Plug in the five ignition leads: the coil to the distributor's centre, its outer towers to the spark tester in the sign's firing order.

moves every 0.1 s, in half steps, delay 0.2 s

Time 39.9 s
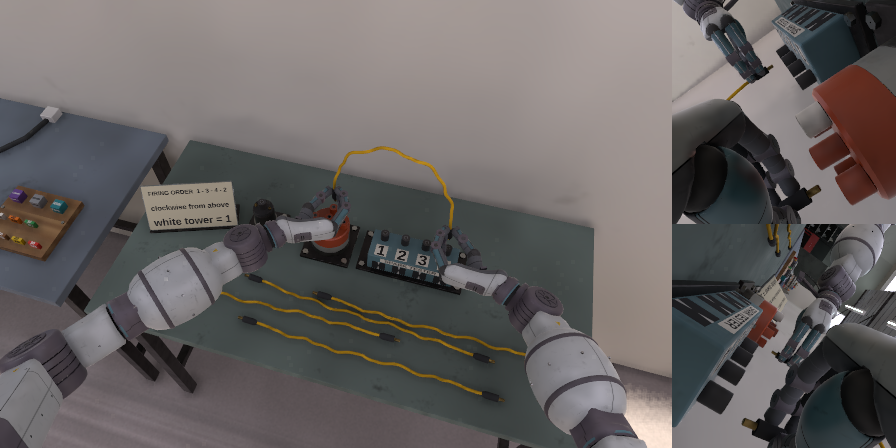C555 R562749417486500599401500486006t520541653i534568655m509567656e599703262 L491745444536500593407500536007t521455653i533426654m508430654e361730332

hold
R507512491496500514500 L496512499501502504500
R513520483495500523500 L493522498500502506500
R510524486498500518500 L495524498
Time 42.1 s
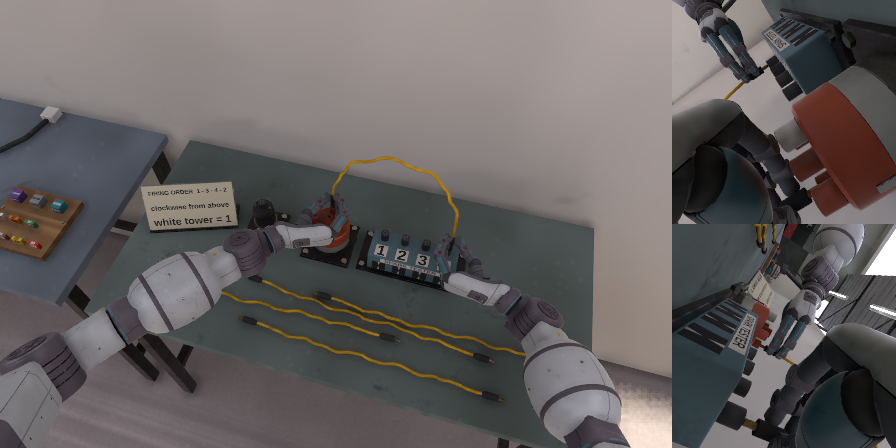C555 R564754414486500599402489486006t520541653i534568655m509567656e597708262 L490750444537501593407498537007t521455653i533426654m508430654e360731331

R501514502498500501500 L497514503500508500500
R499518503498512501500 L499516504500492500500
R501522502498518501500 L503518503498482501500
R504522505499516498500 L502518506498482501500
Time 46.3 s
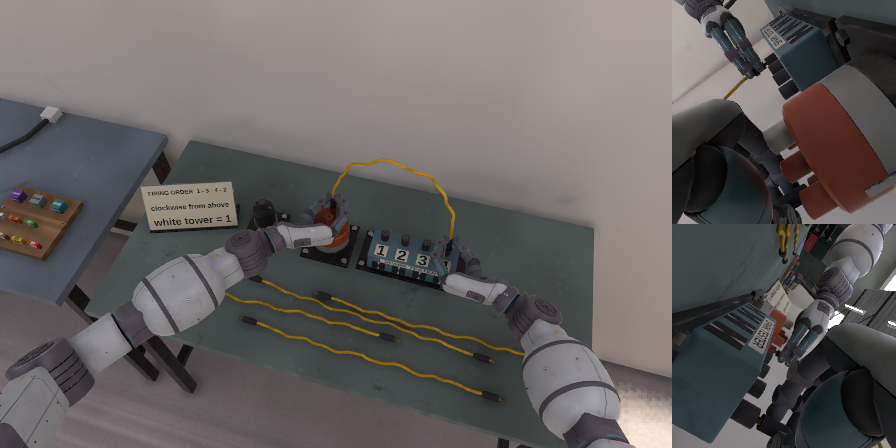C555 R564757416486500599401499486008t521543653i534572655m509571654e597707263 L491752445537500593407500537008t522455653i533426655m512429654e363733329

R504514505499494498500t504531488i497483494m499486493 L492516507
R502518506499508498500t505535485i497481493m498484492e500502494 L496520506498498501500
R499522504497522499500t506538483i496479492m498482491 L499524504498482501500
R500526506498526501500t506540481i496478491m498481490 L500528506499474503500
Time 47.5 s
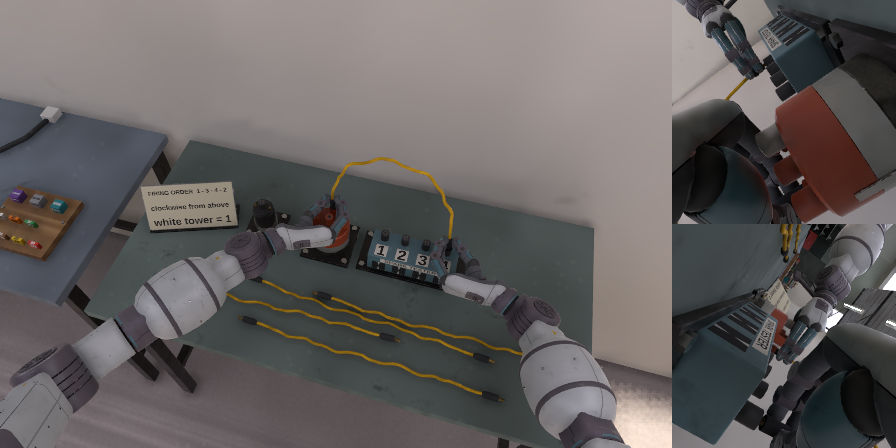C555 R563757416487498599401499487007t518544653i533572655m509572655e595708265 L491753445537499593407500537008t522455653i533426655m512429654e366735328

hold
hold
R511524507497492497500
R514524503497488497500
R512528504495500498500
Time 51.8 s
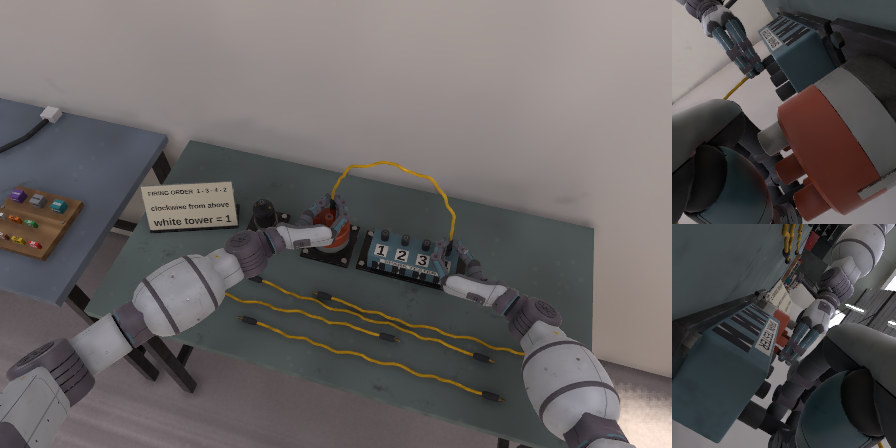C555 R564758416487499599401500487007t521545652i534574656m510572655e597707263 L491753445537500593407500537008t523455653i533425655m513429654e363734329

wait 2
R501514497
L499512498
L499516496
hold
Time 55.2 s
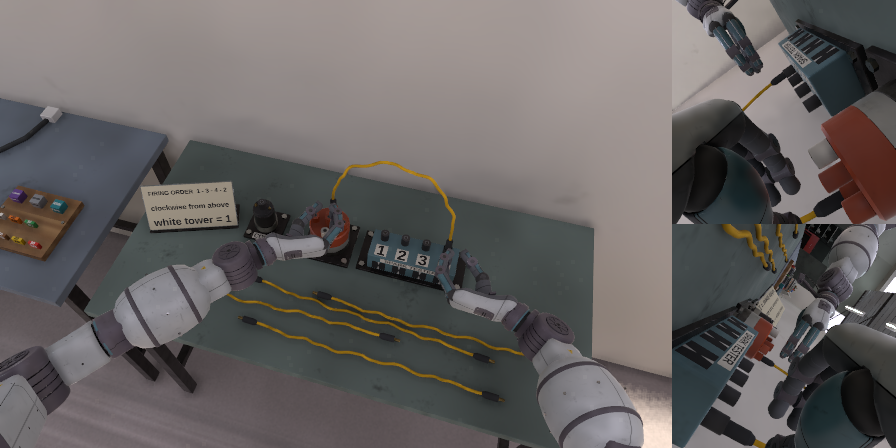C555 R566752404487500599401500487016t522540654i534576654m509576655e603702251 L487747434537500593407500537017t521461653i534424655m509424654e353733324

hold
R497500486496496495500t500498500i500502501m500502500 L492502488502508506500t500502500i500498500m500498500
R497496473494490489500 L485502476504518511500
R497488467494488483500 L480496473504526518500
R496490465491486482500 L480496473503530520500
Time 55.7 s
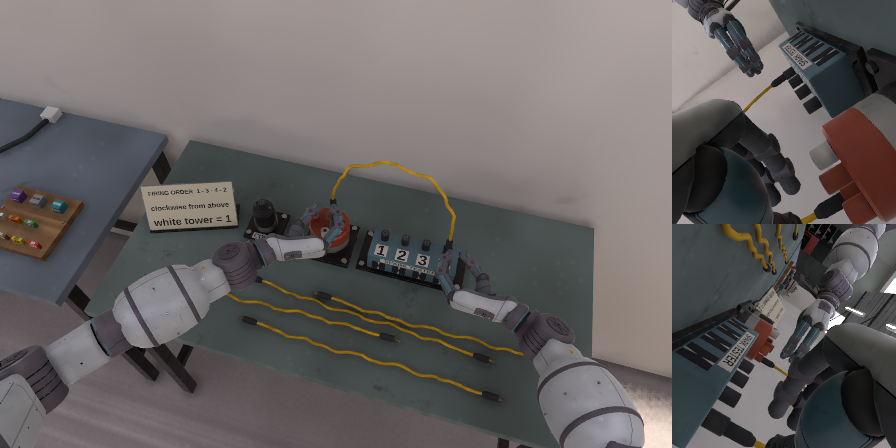C555 R565753403486501599401501486016t522540654i534577654m509576655e604701250 L486748433539500592408498539017t521461653i534423655m509423654e351731325

R499484468489484481500t500499500 L477494476504530522500
R503484471489484481500 L477496476502530523500
R503480471489484481500 L477494478501532525500
R500480470487484481500 L476492481499532526500
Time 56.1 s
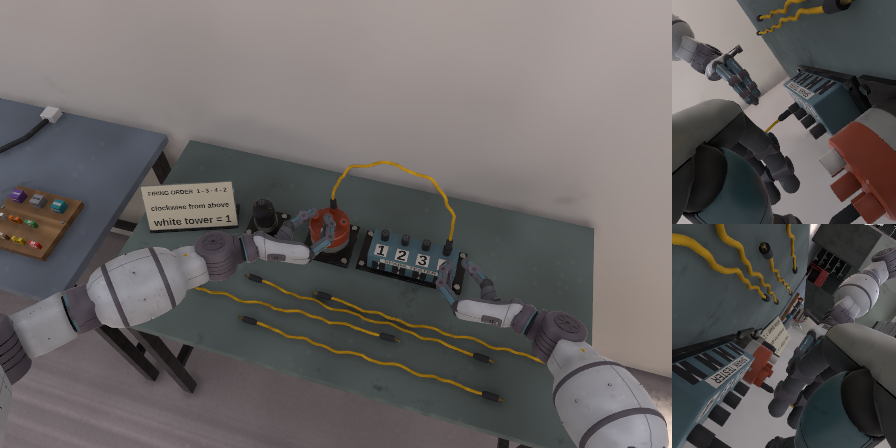C555 R564750396477509597404513476020t522538654i534578655m509578655e609691248 L483746427556503583418484555021t521463653i534422655m509422654e340713335

R503478471486484479500 L474490482497530527500
R503480471486484479500e515442505 L474492482497528527500e492396543
R503484473484484480500 L477494483497528529500e500404540
R503490473484484480500 L476494485496528529500
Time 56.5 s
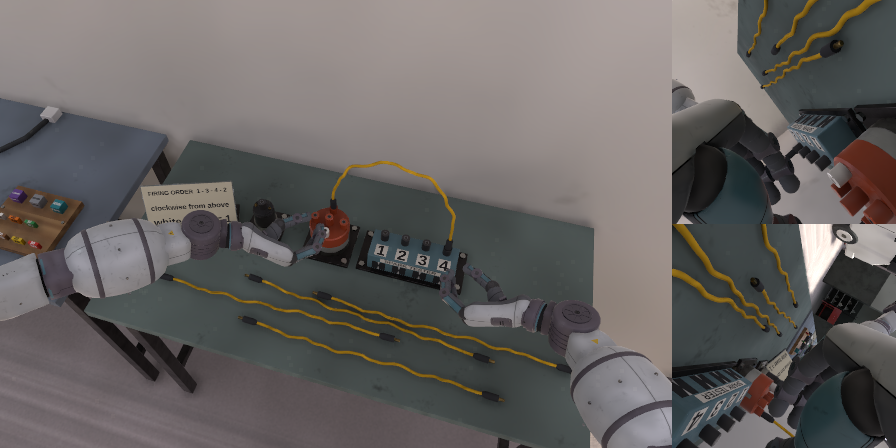C555 R564746389469521593410524464020t522538654i534578655m509578655e613680246 L478745422571513569436471571021t521463653i534422655m509422654e335692345

R503496473483484481500 L475498483494526530500
R504492475483484481500 L476494485494526530500
R504494475482484479500 L476494485494526532500
R503500473482486479500 L476498487492524532500
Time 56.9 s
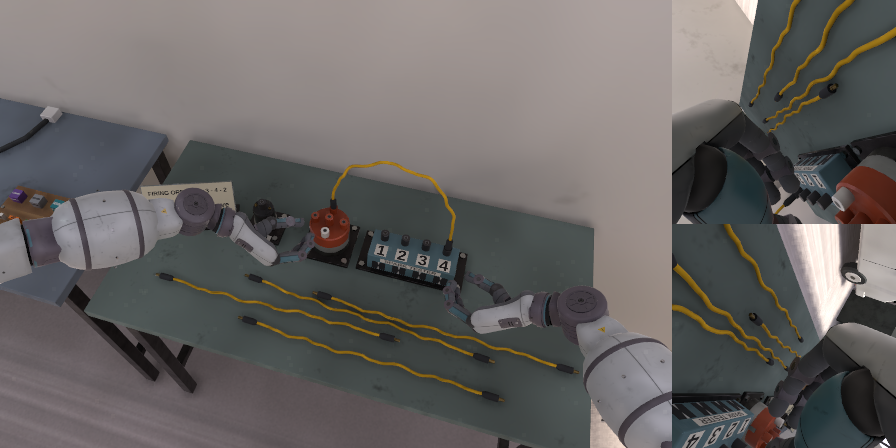C555 R565744383463536585419532451020t522538654i534578655m509578655e616671247 L473744418579529554457462582021t521463653i534422655m509422654e335674351

R502502476480486480500 L476500487492522532500
R503508478478486480500 L478506487492520532500
R503512480478486480500 L479512488491520533500
R505518479477486478500 L477518489491518533500
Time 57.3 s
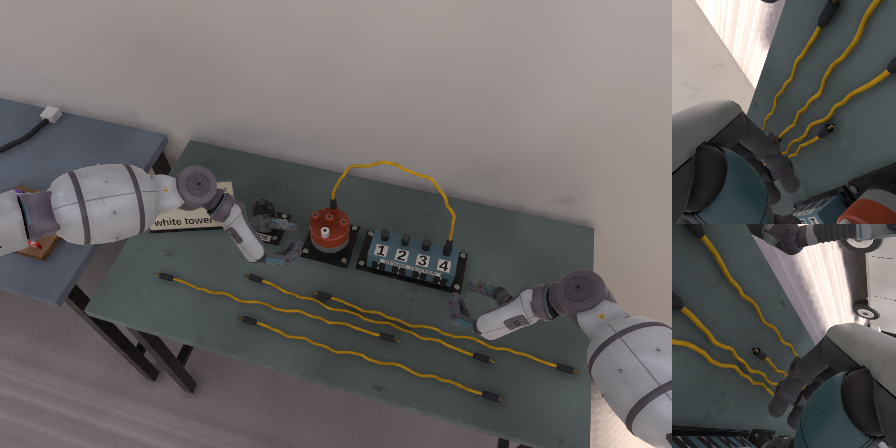C555 R565744377461553576430536439020t522538654i534578655m509578655e616664250 L468744414578548539481459589021t521463653i534422655m509422654e339663356

R503522480476488479500 L479524488491518535500e551464529
R501528480476488479500 L480528490489516536500e558468530
R503532480476488479500 L482530492489514536500
R502536482474490480500e483490553 L481536490490514538500
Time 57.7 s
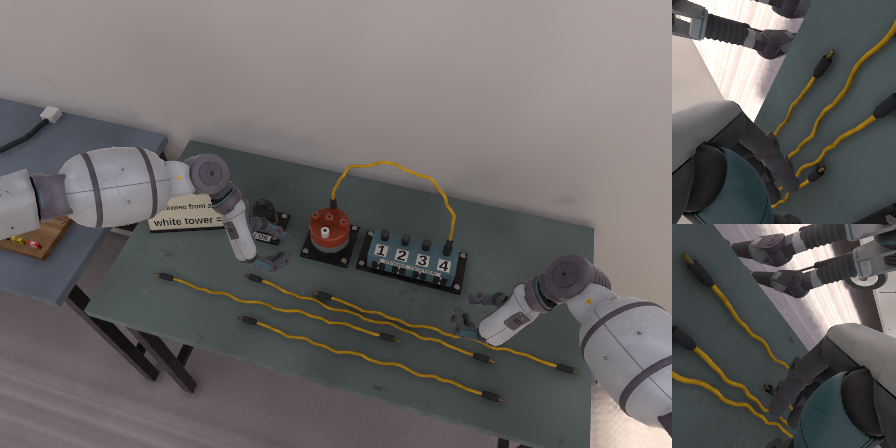C555 R566748371463570562442534427020t522538654i534578655m509578655e615661256 L463749411569568525503462593021t521463653i534422655m509422654e347655362

R504536486473490478500 L484536491490512538500
R502538487473490478500 L485536493490510538500
R502542487471492478500 L485540495492510537500
R502540489471494478500 L486540496492508537500
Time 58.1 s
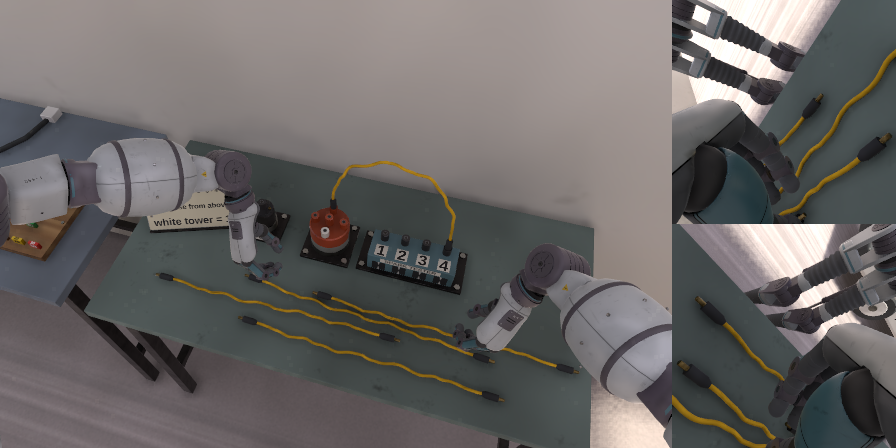C555 R567756367471585545452528417020t522538654i534578655m509578655e612658266 L458756408552585514521472594021t521463653i534422655m509422654e360652367

R501536491470494477500 L489538498492506537500
R500536494469494477500 L490536497492504537500
R499530498469496479500 L493528498494504536500
R500524500474498480500 L496522499495502534500
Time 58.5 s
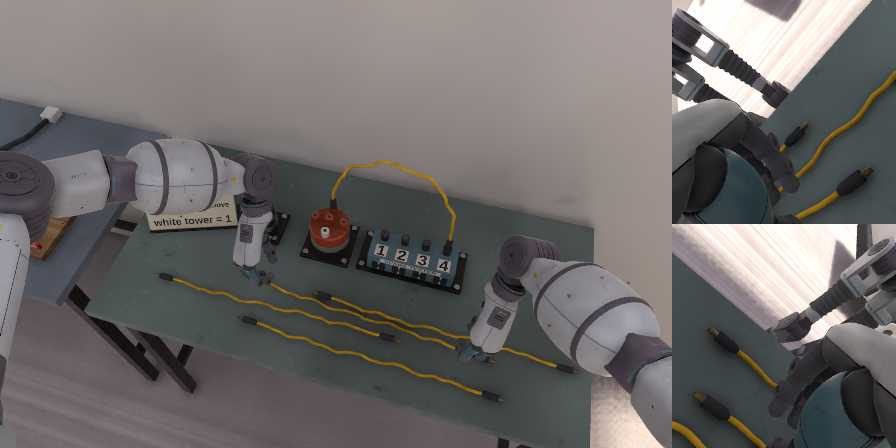C555 R569765363483596524460516410020t522538654i534578655m509578655e606660279 L454766406529596505532485594021t521463653i534422655m509422654e375653371

R500516500479498482500 L497516499495502527500
R500510500483498487500 L497510499497500522500
R499504498489500493500 L500504500
L500502500499500504500e506508500
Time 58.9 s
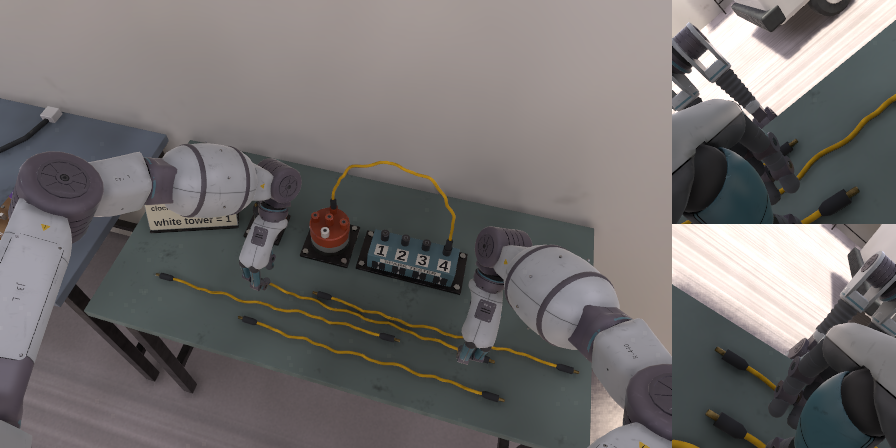C555 R569771362497600505464503407020t522538654i534578655m509578655e598662292 L452771406506600500536498593021t521463653i534422655m509422654e390656373

Le499508498
hold
L503498501
hold
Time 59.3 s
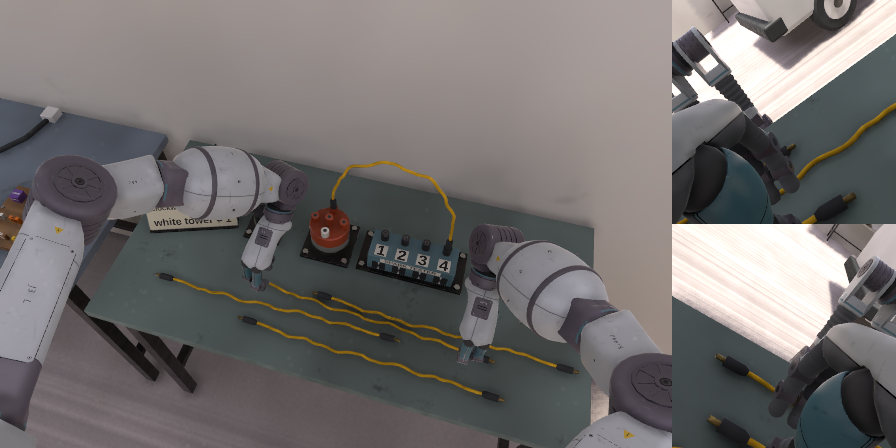C555 R569771361499600500464499407020t522538654i534578655m509578655e596663295 L451772406500600499536501593021t521463653i534422655m509422654e393658373

hold
hold
L501500502
hold
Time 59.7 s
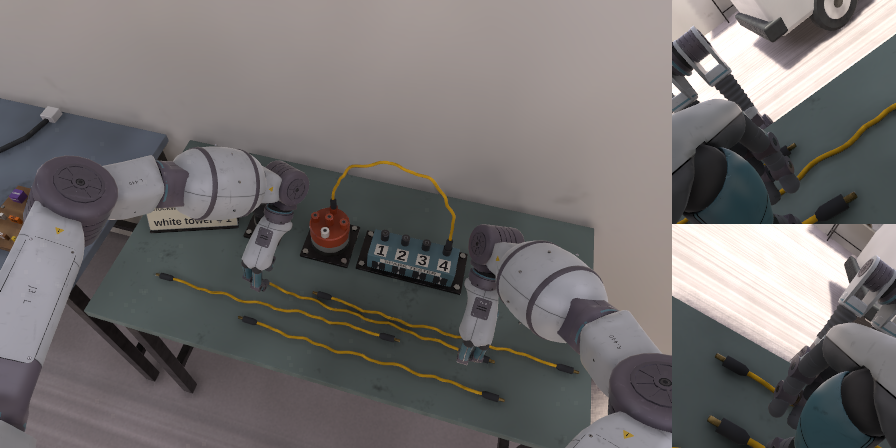C555 R569771361499600500464500407020t522538654i534578655m509578655e595663295 L451772406500600500536500593021t521463653i534422655m509422654e394658373

hold
hold
R520518497 L482516509
R538538495499500498500 L467534516502498499500
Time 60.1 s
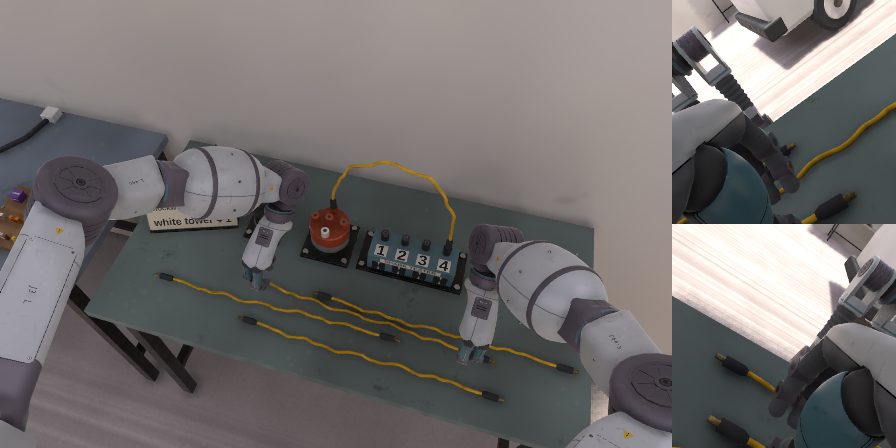C555 R569771361499600500464500407020t522538654i534578655m509578655e595663295 L451772406500600500536500593021t521463653i534422655m509422654e394658373

R536546494 L471544513
R519540500e494514506 L484538510
R508532499 L493532505
R502526499 L497530499
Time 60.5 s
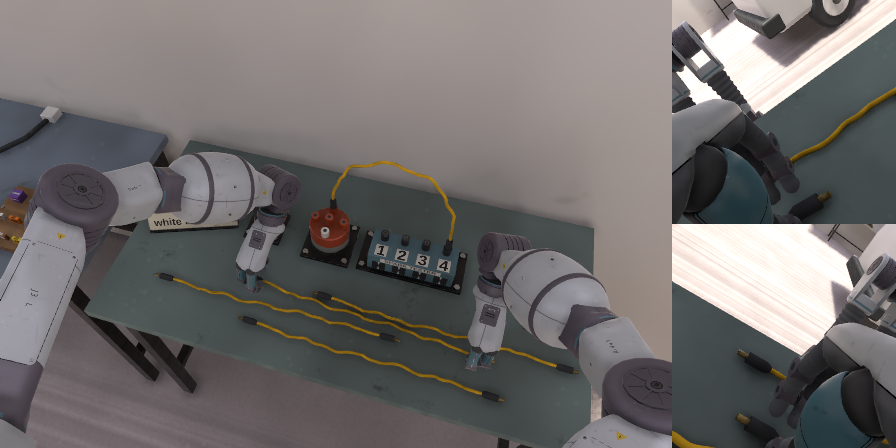C555 R575779360500600499464499407020t522538654i534578655m509578655e595666295 L446779409500600500535500594021t521463653i534422655m509422654e392662373

R500514500
L500506500
Ri500499499
hold
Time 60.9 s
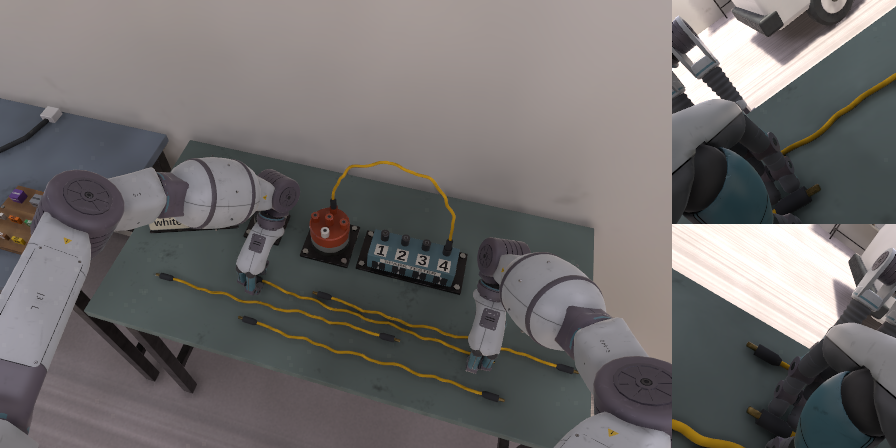C555 R576782360500600500464500407020t522538653i534579655m509578655e594668296 L446783409500600501535499594021t521462653i534422655m509422654e394665372

hold
R500506500t499501500m500499500 Lt500499500i500501500m500501500
R500504500t500504500i500496500m500496500 L500504500t500496500i500505500m500504500
Rt500505500m500495500 Lt500495500i500506500m500505500
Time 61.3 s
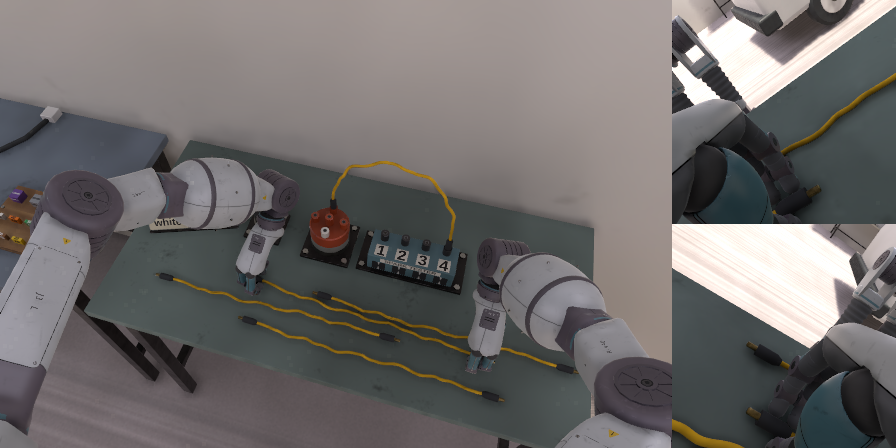C555 R576782360501600500464500407020t522538653i534578654m509578655e594668296 L446783409500600501535499594021t521463653i534422655m509422654e393665372

Rt500506500i500496500m500495500 Lt500494500i500506500m500505500
Rt500507499i500501500m500495500 Lt500493500i499507500m500505500
Rt500508499m500495500 L502504499t500493500i500501500m500505500
Rt500508499m500495500 Lt500492499m500505500
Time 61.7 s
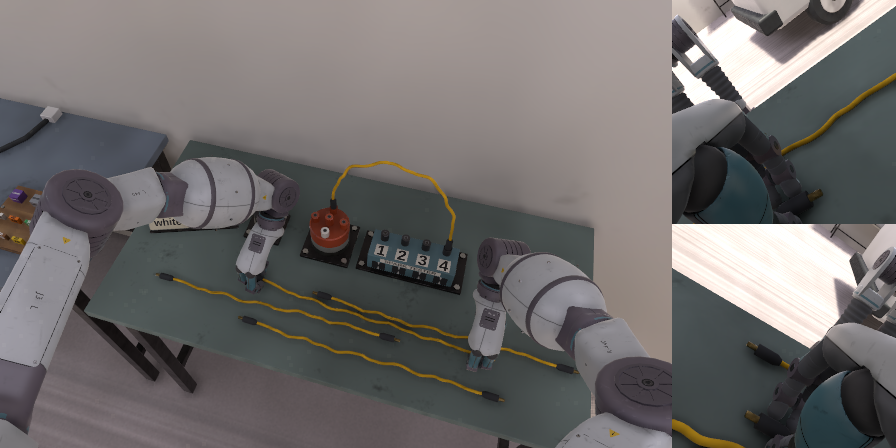C555 R576782360501600500464501407014t522539654i534574654m509573655e594668296 L446782409500600501535499594014t521461654i534427655m509427655e393665372

Rt500503499m500499499 Lt500497499i500499499m500505500
Rt501512496i499494499m499495497 Lt500490497i499506498m500502498
Rt502522492i498489497m499490495 Lt501480494i498511497m499506496
Rt503529490i498487496m499487494 Lt502471490i497515495m499510494
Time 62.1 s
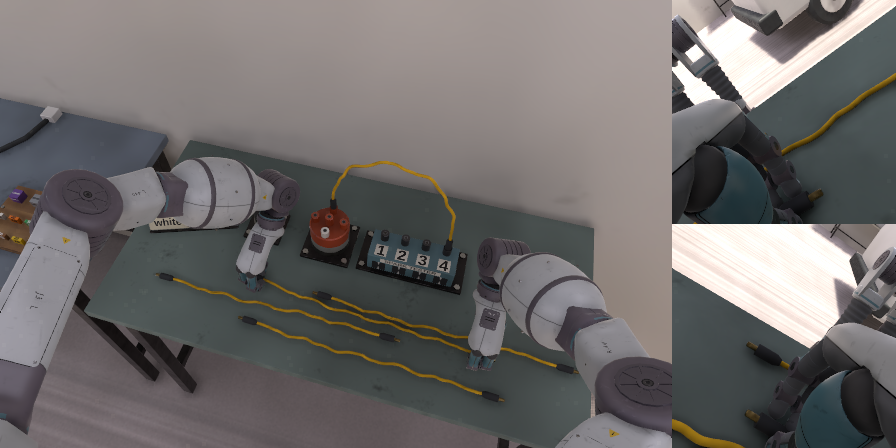C555 R576782360501600500464500407012t522541654i534576654m509570655e594668296 L446782409500600501535499594011t521460655i534427655m509431655e393665372

Ri498488496 Lt503469489i497514495m499511495
R499498498 L499500498i497514495
R499472498 L499472498
R498442501503500503500t502526490m498487494 L500440500499500498500
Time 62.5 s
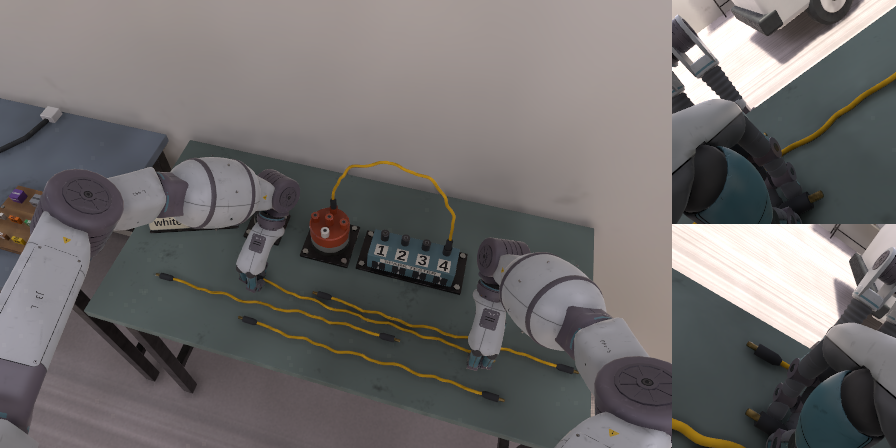C555 R576782360500600500464500407007t522545653i534574654m509570655e594668296 L446782409500600501535499594007t521457654i534430655m510431654e393665372

R498426501514500510500m498486494 L500424500505500485500i497515494m498512494
R497436492521502516500 L497436492509500471500
R498450488524502521500 L494448489509498465500e404458486
R497452497529504522500 L496450495509496465500
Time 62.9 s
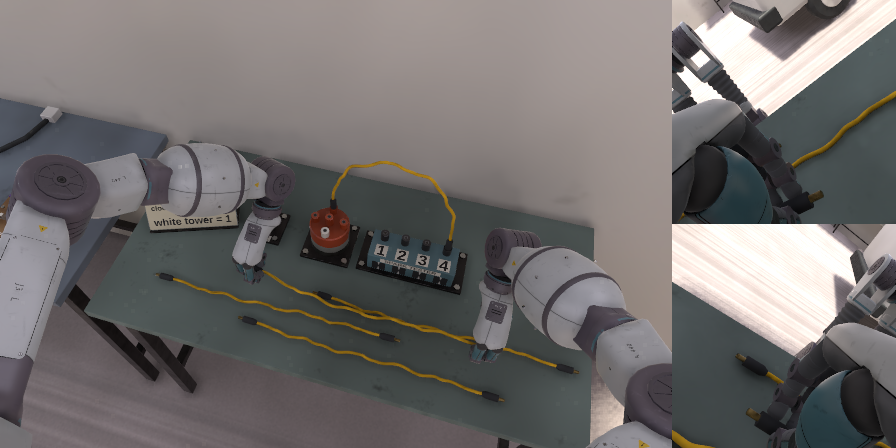C555 R576771361496600507464505407007t522545653i533574654m508570655e599662291 L446771409507600504535494594007t521457654i534429655m509430655e387657373

R497458499529504522500 L499458498511494464500
R497468497527504522500 L501470496508494463500
R496472499527506522500 L499470498508494463500
R495474504527508522500 L500472500511492464500
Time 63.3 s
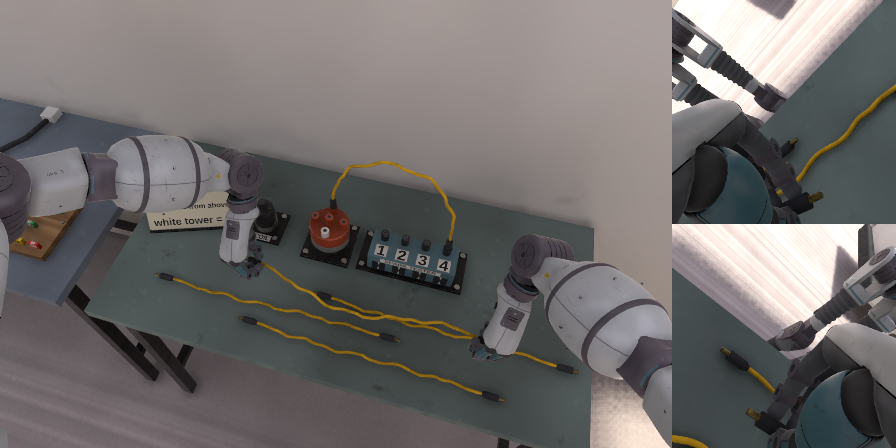C555 R575760360482595527460518410007t521545653i533574654m508570655e608657275 L447760408532594512528478593007t520457654i533430655m508430655e366649369

R495478510525508523500 L503478503511490464500
R495478517525508523500 L505482507509490465500
R494478525527510522500 L507480513506490464500
R494478530527512522500e511506464 L510478516506488464500
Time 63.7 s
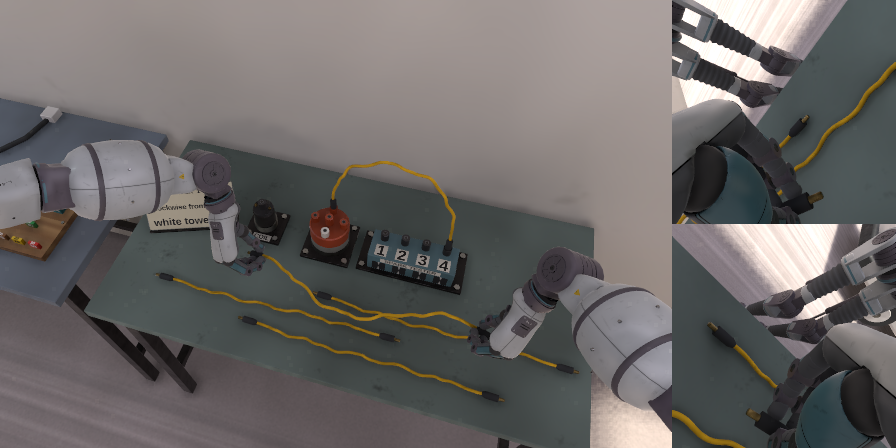C555 R573753364469582548450530418007t521545653i533574654m508570655e614658259 L448753410556579523513464592007t520457654i533430655m508430655e345652361

R495476534525512523500 L512476515507486466500
R496476537525512523500 L512476517507486466500
R493476541523514524500 L515476518507486466500
R492478543523514524500 L518478521505484466500
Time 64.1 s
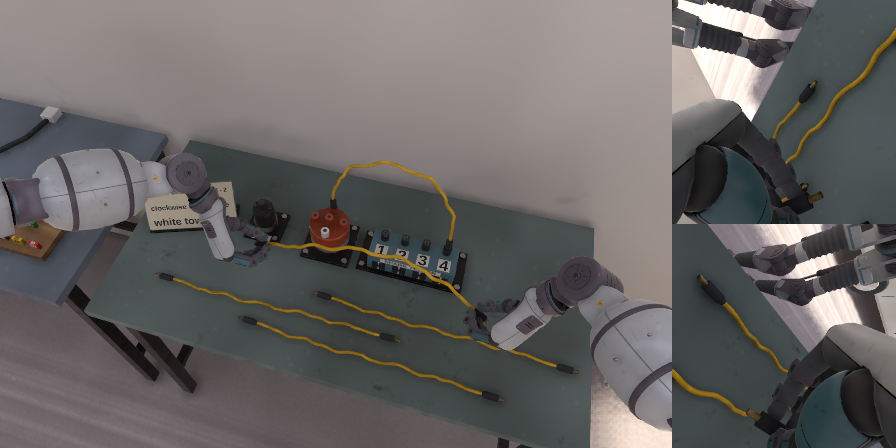C555 R572748370463568564440535428007t521545653i533574654m508570655e616659254 L451748413570564531497459591007t520457654i533430655m508430655e337656356

R491480546523514524500 L519480523505482466500
R491484546523516524500 L519484523504482464500
R489486546521518522500 L520486520502482465500
R486488545521518522500 L522488520501480468500e487542481
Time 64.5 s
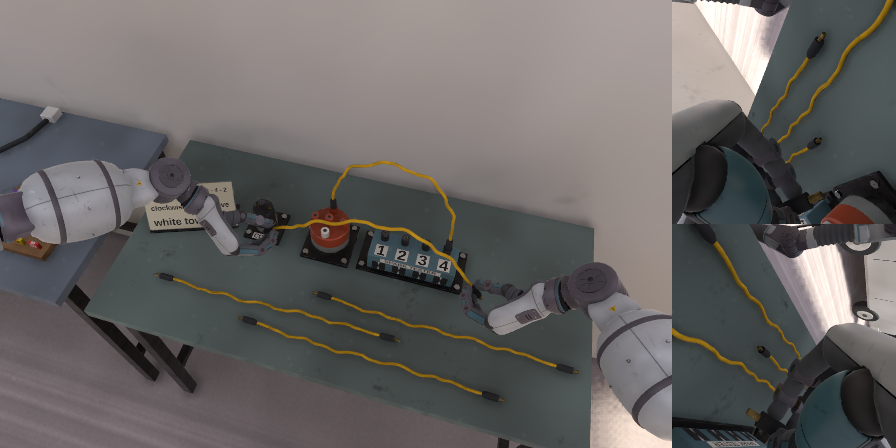C555 R570742381461549578427535441007t521545653i533574654m508570655e616664251 L455742418579545543475459588007t520457654i533430655m508430655e330663351

R480494545520516525500 L529494515501480468500e494546483
R474500545520518525500 L534500513501480468500
R463504545518520526500 L546504509499478468500
R452506543518518526500 L554504502497478469500
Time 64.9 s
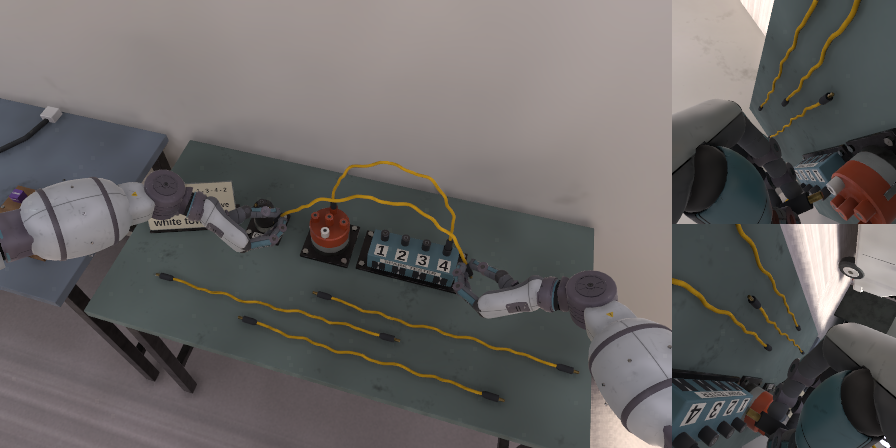C555 R567739391464531588415529456007t521545653i533574654m508570655e615671251 L460738423580526555454467582007t520457654i533430655m508430655e328672347

R440506540518518526500 L562504495497478467500
R432504537516520526500 L568504493495476468500
R430504531514520527500e475570502 L569506486496476470500
R429504527513520525500e471574502 L567504487494478472500
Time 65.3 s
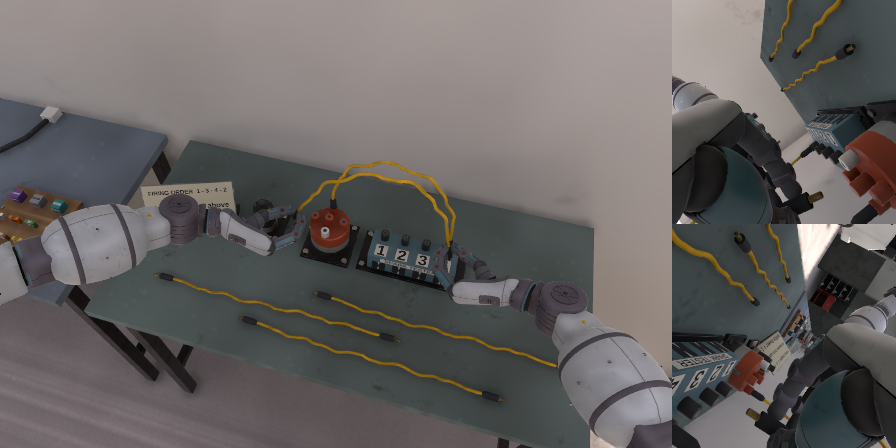C555 R556739402475512596405515473007t521545653i533574654m508570655e610686253 L473738424572509568433484573007t520457654i533430655m508430655e331692342

R429508534512516521500e462574513 L570506494494482477500
R434510547508512516500e457568528 L575504507495486480500
R449528559503506509500 L570516524498492488500
R467550563501502504500 L560532536
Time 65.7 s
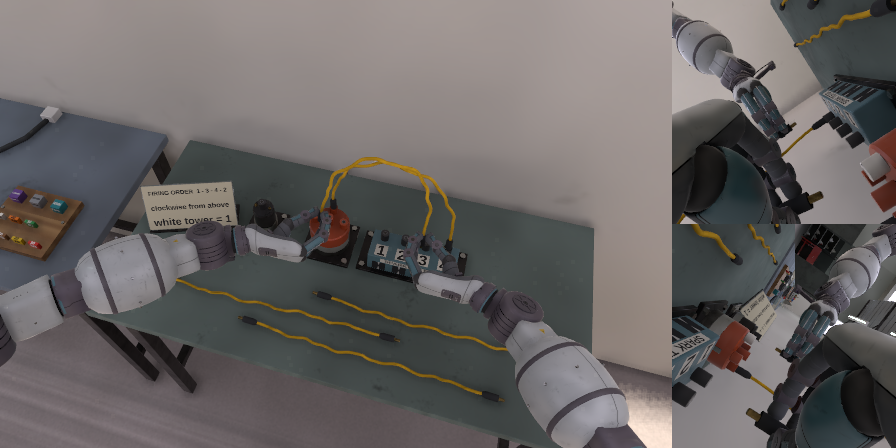C555 R544739409485502599401503485007t522545653i533574654m508570655e605697254 L486738424564501577423497564007t520457654i533430655m508430655e338707338

R485548554 L539530539
R498540537 L522524531
R502524516 L507514514
hold
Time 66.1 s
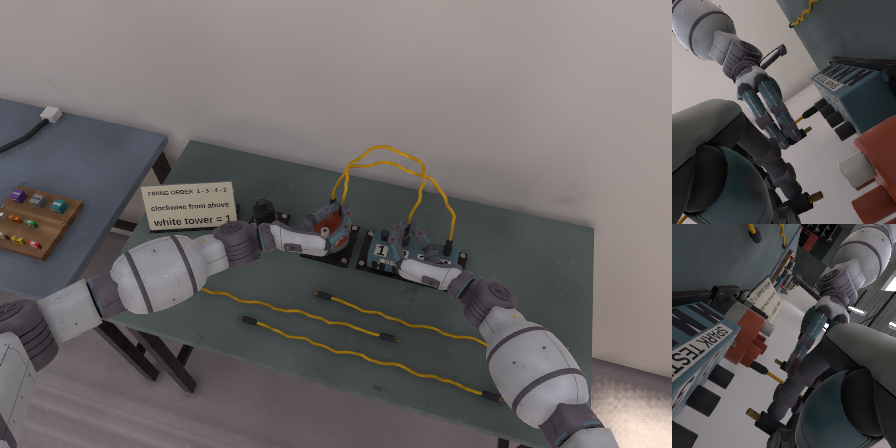C555 R538748421486500599401500486007t522545653i533574654m508570655e596707265 L496744431562500578422500562007t520457654i533430655m508430655e351715340

hold
hold
hold
hold
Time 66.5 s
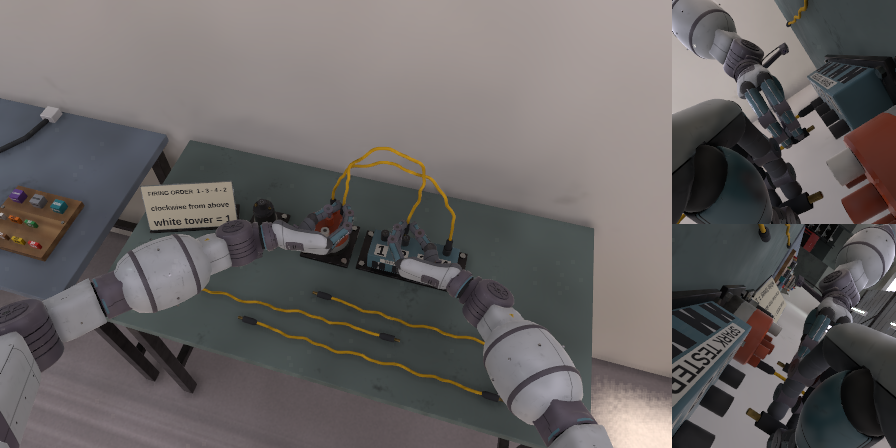C555 R538750422486500599401500486007t522545653i533574654m508570655e594709268 L496745432562499578422500562007t520457654i533430655m508430655e354716341

R501498502 L501500502
R501498504
hold
hold
